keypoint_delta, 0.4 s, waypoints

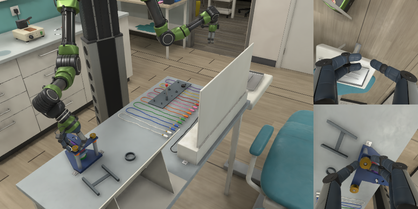R -368 771 858, -1 100 0, -98 0 17, 25, tips 0 -23 145, 12 20 146, -12 18 146. L 371 727 1881, 0 100 -1, 34 1 94, 17, tips 0 18 130, 12 -17 131, -12 -16 130. Base. Camera 909, -2 55 83, 100 3 0

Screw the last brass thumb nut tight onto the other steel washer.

R500499500478500517524500483t500519493i500486496m500485495 L500500500499500496502500504t500499500i500500500m500500500 B500500500
